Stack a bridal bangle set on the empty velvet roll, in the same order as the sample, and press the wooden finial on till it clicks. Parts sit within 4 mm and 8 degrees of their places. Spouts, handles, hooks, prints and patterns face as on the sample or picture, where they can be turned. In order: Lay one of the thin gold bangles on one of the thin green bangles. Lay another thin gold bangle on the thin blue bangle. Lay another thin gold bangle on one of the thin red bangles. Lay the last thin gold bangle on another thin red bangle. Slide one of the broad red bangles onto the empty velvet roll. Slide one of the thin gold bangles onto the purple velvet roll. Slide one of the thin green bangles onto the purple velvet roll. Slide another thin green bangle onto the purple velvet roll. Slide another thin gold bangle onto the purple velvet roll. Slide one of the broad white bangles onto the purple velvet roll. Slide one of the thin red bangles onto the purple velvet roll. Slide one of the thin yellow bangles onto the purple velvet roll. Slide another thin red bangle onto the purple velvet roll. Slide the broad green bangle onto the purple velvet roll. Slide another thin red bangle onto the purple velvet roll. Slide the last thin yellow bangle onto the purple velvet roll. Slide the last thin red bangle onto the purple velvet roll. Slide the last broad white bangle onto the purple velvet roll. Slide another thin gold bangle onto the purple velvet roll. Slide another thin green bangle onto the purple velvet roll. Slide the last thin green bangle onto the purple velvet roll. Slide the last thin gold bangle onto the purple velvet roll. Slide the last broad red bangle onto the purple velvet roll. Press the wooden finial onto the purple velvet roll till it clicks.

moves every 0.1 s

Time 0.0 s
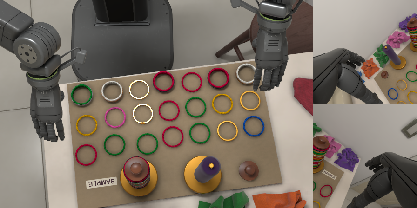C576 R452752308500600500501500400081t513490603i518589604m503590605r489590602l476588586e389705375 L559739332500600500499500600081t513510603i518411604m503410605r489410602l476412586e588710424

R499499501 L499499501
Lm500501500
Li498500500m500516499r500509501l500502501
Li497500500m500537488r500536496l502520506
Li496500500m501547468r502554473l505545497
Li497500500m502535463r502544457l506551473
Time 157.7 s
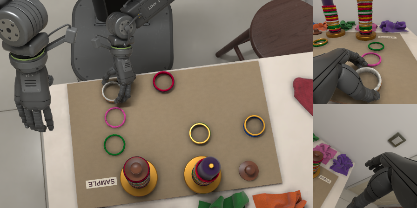C576 R452725308500600500501500400081t513490603i518589604m503590605r489590602l476588586e389678375 L473835346453578459440506580059t514496605i520425606m505423605r491467556l482467550e536799434

Lt499502500i500503500m500499500
Li500504500
Lt499493500i500499500m500501500l500500499
L500499500t500489500i500502500m500505500r500500498l500500498
hold
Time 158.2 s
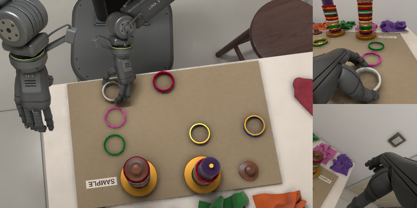C576 R452725308500600500501500400081t513490603i518589604m503590605r489590602l476588586e389678375 L473835346453578459440506580058t513495605i520427606m505423606r491467554l482467549e536799434

Lt500493500i500504500r500500497l501500498
L500497501m500505499l501500498
L501494500m500506499r500500498
L504486498t500493500r500500498l500500498
L509478493
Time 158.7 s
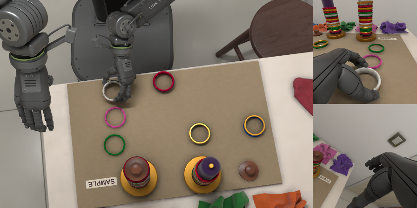C576 R452725308500600500501500400081t513490603i518589604m503590605r489590602l476588586e389678375 L473832346453578459440506580056t513495605i520430606m505423605r492467551l482467546e536799434

L520471483t500492500m500506500r500499498l500500498e515496485
L529467473e522494478
L535466467e526492473
L538465465e526491472
L538464466t500493500r500499499l500499499e525489472
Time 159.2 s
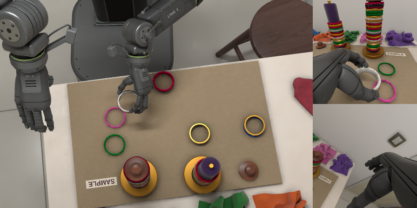C576 R452725308500600500501500400081t513490603i518589604m503590605r489590602l476588586e389678375 L487817332453578459440506580056t513494605i520430606m505423605r492466550l482467545e545796425

L537463467e524487472
L536462467e523485471
L535461467e522484471
L535460468e520482471
L534459469e519481472
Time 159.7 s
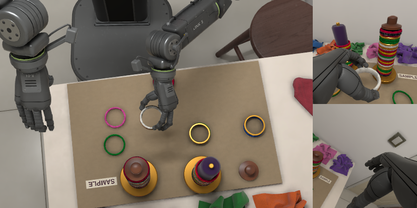C576 R452725308500600500501500400081t513490603i518589604m503590605r489590602l476588586e389678375 L503800317453578459440506580056t513494605i520430606m505423605r492465549l482466544e556789412

L534459469e518480472
L534458469e517479472
L535459469e516477473
L536460468
L536462467
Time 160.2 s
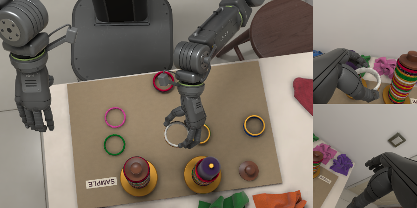C576 R452725308500600500501500400081t513490603i518589604m503590605r489590602l476588586e389678375 L519782302453578459440506580056t513494605i520430606m505423605r492465549l482466544e564779400

L537466467
L538475467
L538486468
L533499471
L527508476
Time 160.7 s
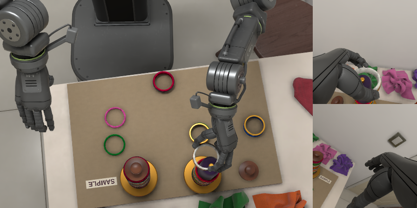C576 R452725308500600500501500400081t513490603i518589604m503590605r489590602l476588586e389677375 L536775287452578459441506580056t513494605i520430606m505423605r492465549l482466544e567770391

L517509486
hold
L501502500
hold
hold
hold
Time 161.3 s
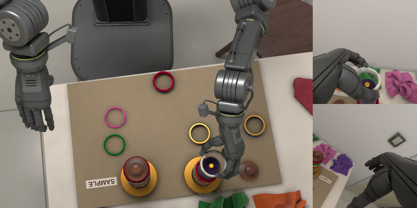C576 R452725308500600500501500400081t513490603i518589604m503590605r489590602l476588586e389677375 L539777284453578459440506580056t513494605i520430606m505423605r492465549l482466544e567770390

hold
L498499502
hold
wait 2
L498501500
L497505498
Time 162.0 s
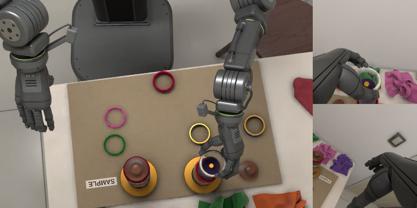C576 R452725308500600500501500400081t513490603i518589604m503590605r489590602l476588586e389677375 L538777284453578459440506580056t513494605i520430606m505423605r492465549l482466544e567770390

L497510498
L498516499
L499519501
L500522502
L500529502
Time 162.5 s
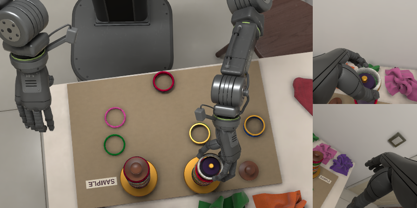C576 R452725308500600500501500400081t513490603i518589604m503590605r489590602l476588586e389677375 L538785284453578459440506580055t513494605i520430606m505423605r492465549l482466544e565772391

L500536501e495509506
L499537501e495508505
L499531501
L499518501
L499508501
